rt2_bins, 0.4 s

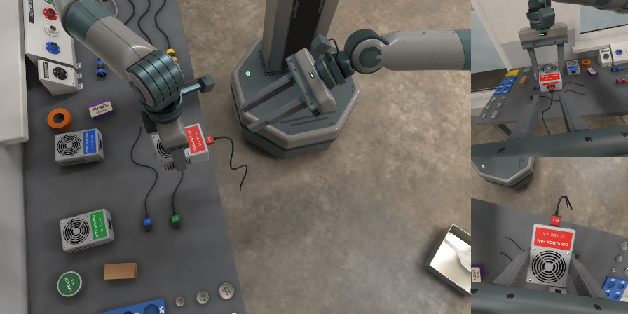R 495 -526 172, 7 -3 -100, 99 10 6, 74. L 480 -355 227, 11 -88 -46, -99 -10 -6, 41. Camera 824 -468 956, -34 8 -94, 22 97 0

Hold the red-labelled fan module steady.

0 126 56 97 134 133 130 127 128 129 130 127 128 127 174
